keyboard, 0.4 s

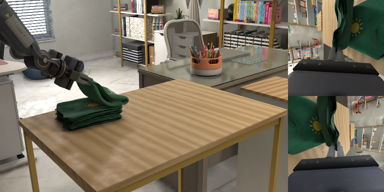R -221 350 1226, 61 52 60, 44 -85 29, 7. L -305 352 1353, 79 52 33, -43 85 -30, 6. Base. Camera 531, -1 32 95, 100 3 0

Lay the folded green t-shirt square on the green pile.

R> a17 f21 s11 i2 l2 x2 L> a17 f21 s10 i2 l2 x2
